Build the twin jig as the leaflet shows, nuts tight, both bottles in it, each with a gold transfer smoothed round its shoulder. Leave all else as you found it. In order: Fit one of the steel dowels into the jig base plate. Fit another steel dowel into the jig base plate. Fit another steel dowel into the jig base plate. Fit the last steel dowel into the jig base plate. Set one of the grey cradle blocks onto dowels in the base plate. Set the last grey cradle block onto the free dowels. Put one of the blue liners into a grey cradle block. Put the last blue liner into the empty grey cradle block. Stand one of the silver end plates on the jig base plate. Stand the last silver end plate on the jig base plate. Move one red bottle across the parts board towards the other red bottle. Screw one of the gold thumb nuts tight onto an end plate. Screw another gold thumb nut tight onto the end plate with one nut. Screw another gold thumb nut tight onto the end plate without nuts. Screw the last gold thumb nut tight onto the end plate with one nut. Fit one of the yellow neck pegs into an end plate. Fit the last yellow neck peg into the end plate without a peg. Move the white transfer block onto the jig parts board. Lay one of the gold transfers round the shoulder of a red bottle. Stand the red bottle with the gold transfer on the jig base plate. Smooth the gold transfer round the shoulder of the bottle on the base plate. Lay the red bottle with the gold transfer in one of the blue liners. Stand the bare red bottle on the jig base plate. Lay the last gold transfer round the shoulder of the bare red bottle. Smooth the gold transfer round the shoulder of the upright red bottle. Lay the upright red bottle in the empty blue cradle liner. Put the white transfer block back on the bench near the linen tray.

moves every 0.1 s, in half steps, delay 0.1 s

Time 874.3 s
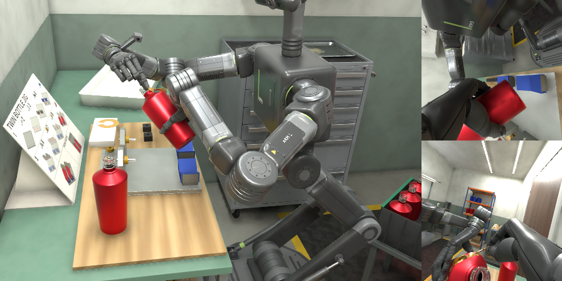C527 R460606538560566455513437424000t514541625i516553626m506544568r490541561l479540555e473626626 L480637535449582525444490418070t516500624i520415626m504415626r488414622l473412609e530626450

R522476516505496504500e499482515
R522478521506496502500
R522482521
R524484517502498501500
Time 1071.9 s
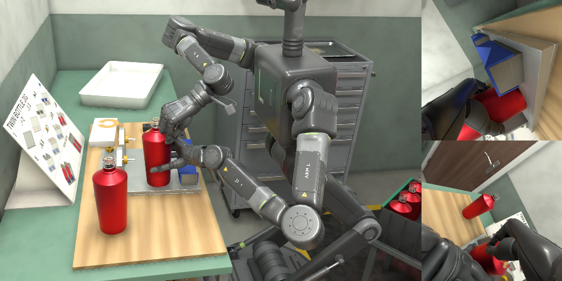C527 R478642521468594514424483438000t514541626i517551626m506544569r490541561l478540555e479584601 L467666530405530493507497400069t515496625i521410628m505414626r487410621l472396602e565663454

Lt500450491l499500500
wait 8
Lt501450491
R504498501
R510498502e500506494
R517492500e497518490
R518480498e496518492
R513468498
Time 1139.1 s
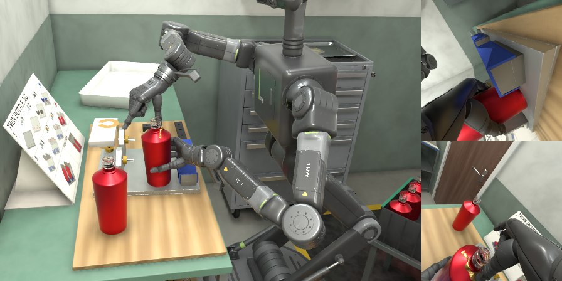C527 R458634527484598487426479436072t514488623i515606624m506544574r490540566l478539559e473595628 L467666530405530493507497400070t516498625i521411628m504415626r487414622l471401605e565662454

R502502501
R502492501t503503501 Lr500504500l500502501
R500486500 Lr500507500
R491486501 Lr500502500l501502501
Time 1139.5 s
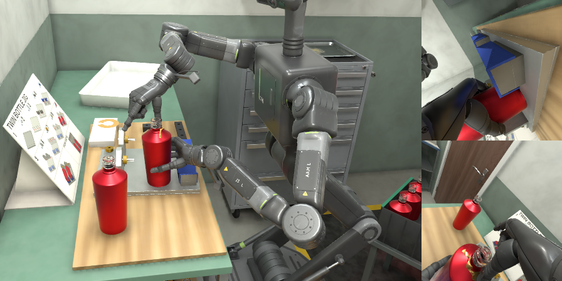C527 R458634527484598487426480435072t514488623i515606624m506544574r490540566l478539559e473594628 L467666530405530493507497400070t516497625i521411628m504415626r488413622l472401605e565662454

R486494503t502502501 Lr500496500
R490508503
R499518502t501501500 Lr500501500l500502501
Lr500507499
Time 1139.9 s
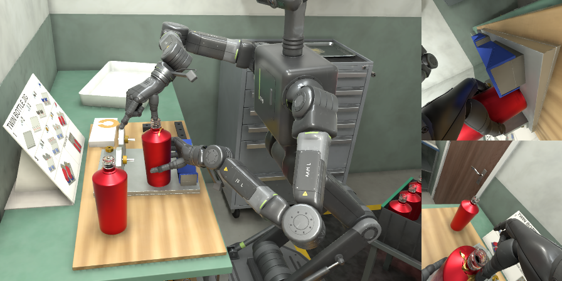C527 R456634527484598487426479436072t515488623i515606624m506544574r490540566l478539559e473595628 L467666530405530493507497400070t516497625i521411628m504415626r488410622l472401605e565662454

R504504501t502501500
R502492501t503501500 Lr500497500
R497486501t503499499
R489486500t502497499e502488501
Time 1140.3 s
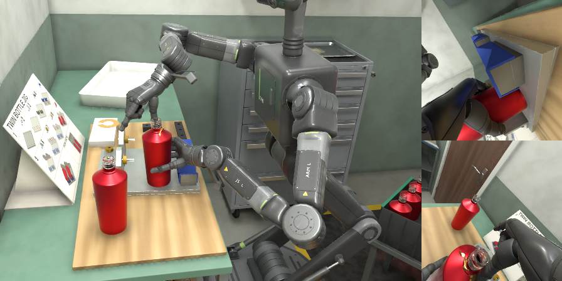C527 R456634527484598487426480435073t515487622i515606624m506544574r490540566l478539559e473595628 L467666530405530493507497400070t516497625i521411628m504415626r488412622l472401605e565662454

R487496502 Lt497449491r500505500
R493510502 Lr500508500
R499516502t499502501 Lr500503500
Rt499503502 Lr500496500
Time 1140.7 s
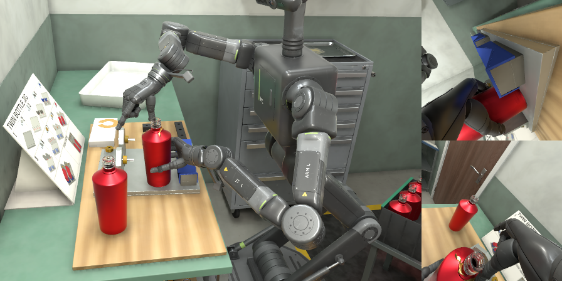C527 R454635526484598487426480436076t516484621i515606624m506544574r490540566l478539559e473595628 L467666530405530493507497400070t515497625i521411628m504415626r487414622l472400605e565663454

R501500503t500504502
R502490501t502505502 Lr500500499
R498486499t503505502 Lr500507500
R491486497
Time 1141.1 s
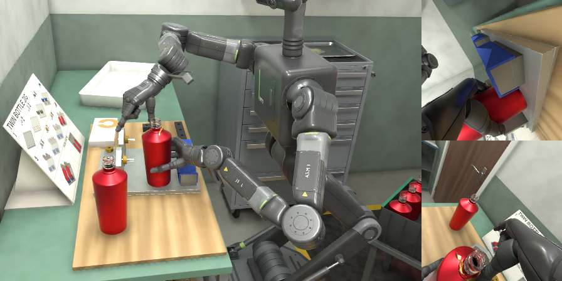C527 R454634526484598487426480435072t514488622i515606624m506544574r490540566l478539559e473595628 L467666530405530493507497400070t515497625i521411628m504415626r488412621l472400605e565663454

R488496498t501500500 Lr500498500l499502501
R494510500
R499518502t499498500
Lr500503500
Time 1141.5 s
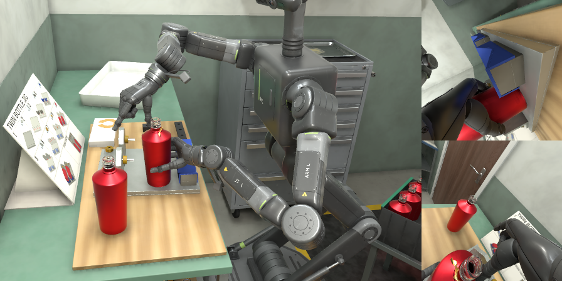C527 R452635525484598487426479436072t515488623i515606624m506544574r490540566l478539559e473596627 L467666530405530493507497400070t515497625i521411628m504415626r487411621l472400605e565663454

R503504503
R501494503
R498486499t503501500 Lr500498500l500503501
R494486494
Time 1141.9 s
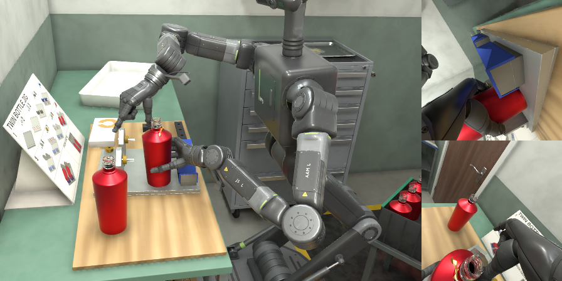C527 R452635525484598487426480435072t514488623i515606624m506544574r490540566l478539559e473595627 L467666530405530493507497400070t515497625i521411628m504415626r487413622l472400605e565663454

R493494491t501500500
R495510496 Lr500503500l499504502
R500516500 Lr500505500
R503510503 Lr500502500
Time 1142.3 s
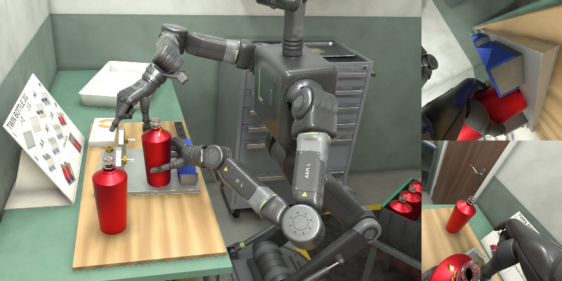C527 R450635524484598487426480436073t514487623i515606624m506544574r490540566l478539559e473596626 L467666530405530493507497400070t516498625i521411628m504415626r487413622l472401605e565663454

R504502501 Lt498448491r500497500l500503501
R504492501t503501501
R501486498
R497484490e502488488 Lr500506500
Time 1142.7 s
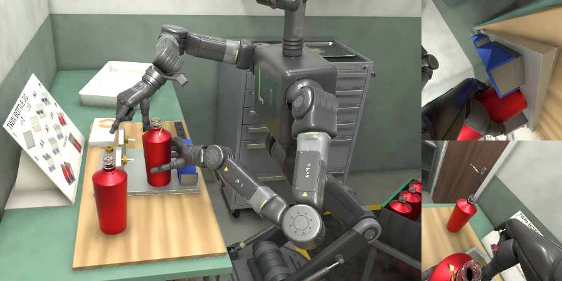C527 R450635524484598487426480435072t515488623i515606624m506544574r490540566l478539559e473596626 L467666530405530493507497400070t516498625i521411628m504415626r487411622l472401605e565663454

R496494488e501494485 Lr500508500
R498508493t499500500e500502489 Lr500501500
R500516500 Lr500496500l500503502
R501510503
